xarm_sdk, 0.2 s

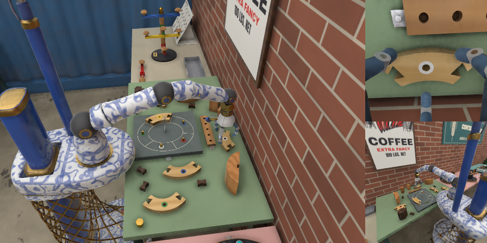R 682 141 50, 0 0 -100, 53 85 0, 89, tips 0 -53 147, 46 26 147, -45 26 147. Base. Camera 366 -856 1068, 8 74 -67, 99 -12 -2
arm.set_servo_cartesian([682.1, 141.0, 50.5, 179.8, -0.1, 147.9])
arm.set_gripper_position(533)
arm.move_thumb(0.0, -52.6, 146.8)
arm.move_index(45.7, 26.1, 146.9)
arm.move_middle(-45.3, 26.1, 146.7)
base.move(0.0, 0.0, 0.0)

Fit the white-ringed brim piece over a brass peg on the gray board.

arm.set_servo_cartesian([682.3, 141.2, 29.4, 179.8, -0.2, 147.9])
arm.set_gripper_position(534)
arm.move_thumb(0.0, -52.4, 146.8)
arm.move_index(46.1, 26.2, 146.9)
arm.move_middle(-45.1, 25.8, 146.7)
base.move(0.1, 0.1, 0.0)
